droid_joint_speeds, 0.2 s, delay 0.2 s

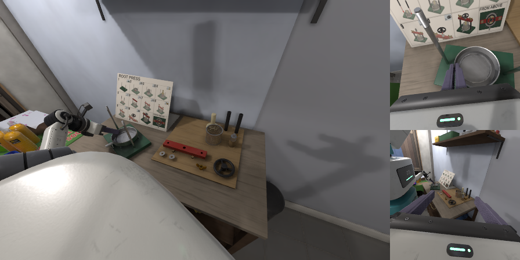R joints 20 51 30 104 -50 97 -35, 376 -294 410, 22 96 -19, 97 -23 -6, 128. L joints -26 36 75 83 -117 77 -42, 225 760 57, 60 22 -77, 34 -94 -1, 5. Torso joints 374. Base. Head 43 41. Camera 132 58 551, 55 51 -66, 68 -73 0

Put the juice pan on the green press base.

[0.00, 0.00, 0.00, 0.00, 0.00, 0.00, 0.00, 0.00, 0.00, 0.00, 0.00, 0.01, -0.01, -0.01, 0.00, 1.00, 0.000, 0.000, 0.000, 0.00, 0.00, 0.00]
